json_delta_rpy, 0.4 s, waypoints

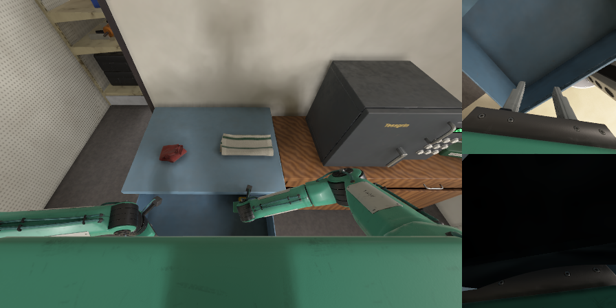R 435 -65 678, 44 0 -90, -2 -100 0, 51. L 261 305 860, 0 -1 -100, -72 -69 1, 51. Base. Head 0 54. Camera 127 2 1570, 58 0 -81, 0 -100 0

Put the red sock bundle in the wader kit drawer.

{"right": {"position": {"x": 3.6, "y": -0.5, "z": -16.0}, "rotation": {"roll": -0.1, "pitch": 0.0, "yaw": 0.1}, "grip": 0.42}, "left": {"position": {"x": 112.0, "y": 11.4, "z": 18.4}, "rotation": {"roll": -4.0, "pitch": 3.9, "yaw": 13.7}, "grip": 0.62}, "base": {"forward": 0.2, "left": 0.2, "turn_left": 0.0}}
